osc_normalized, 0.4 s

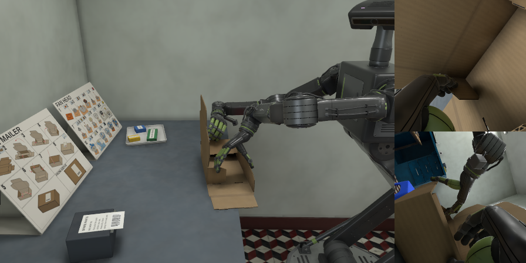R 599 -130 82, 39 66 -65, -38 75 54, 28, tips 16 24 125, 21 67 125, 4 67 125, -12 68 122, -27 70 109. L 524 90 59, -11 43 -90, -98 -19 2, 96, tips 14 19 120, 22 -113 120, 3 -112 122, -13 -113 118, -28 -110 98. Base. Camera 610 1115 605, 5 -93 -36, -100 -4 -2

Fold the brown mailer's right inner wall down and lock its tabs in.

[0.004, -0.026, 0.001, -0.002, -0.001, -0.008, 0.82, 0.001, 0.006, -0.001, 0.000, 0.000, 0.000, 0.000, 0.000, 0.000, 0.000, 0.000, 0.000, 0.000, 0.000, 0.000, 0.015, 0.002, 0.033, -0.005, -0.046, 0.011, -1.00, 0.000, 0.000, 0.000, -0.006, 0.008, 0.006, 0.006, 0.001, -0.005, 0.000, 0.000, 0.000, 0.000, 0.000, 0.000, 0.000, 0.000, 0.000]
